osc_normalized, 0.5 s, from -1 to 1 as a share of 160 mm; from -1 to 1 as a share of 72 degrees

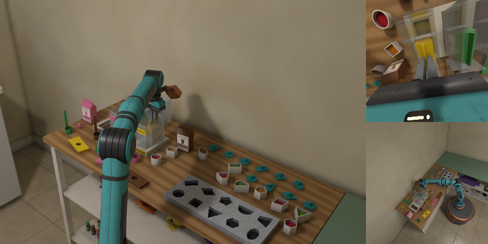R 541 569 144, 0 1 -100, -35 94 1, 6. Base. Camera -208 -942 1103, 45 74 -50, 86 -51 2

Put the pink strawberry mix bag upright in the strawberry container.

[-0.001, 0.001, 0.063, 0.000, 0.002, 0.000, 0.63, 0.000, 0.000, 0.000]
